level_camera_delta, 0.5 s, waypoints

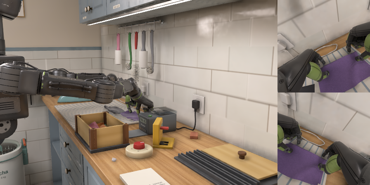R 22 371 1431, -9 96 27, 90 -4 44, 15, tips 15 26 125, 15 67 125, 6 44 75, -10 40 66, -22 39 60. L -30 370 1542, 14 96 -24, -90 3 -43, 15, tips 15 -26 125, 15 -68 126, 6 -43 74, -10 -40 66, -22 -39 59. Base. Camera 406, 0 17 99, 100 1 0

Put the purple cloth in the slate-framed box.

R500504500499500501501t500500500i500501500m500500500r500501500l500500499 L501504500500499500499t500499500i499500500m500500500r500500500l500500499 B500500500
